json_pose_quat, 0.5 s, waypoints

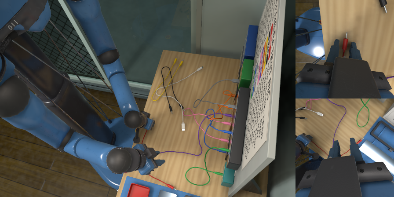R 427 -184 244, 34 34 -88, 72 -70 0, 28. L 294 25 21, 6 34 -94, 98 -19 -1, 28. Base. Camera 599 -380 1156, -27 41 -87, 95 28 -16
{"right": {"position": [0.427, -0.184, 0.244], "rotation": [0.095, -0.892, -0.376, -0.230], "gripper": 0.028}, "left": {"position": [0.294, 0.025, 0.021], "rotation": [0.114, -0.759, -0.628, -0.131], "gripper": 0.028}, "base": [0.000, 0.000, 0.000]}

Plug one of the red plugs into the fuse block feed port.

{"right": {"rotation": [0.096, -0.893, -0.376, -0.230]}, "left": {"position": [0.294, 0.025, 0.017], "rotation": [0.112, -0.760, -0.627, -0.131], "gripper": 0.000}}
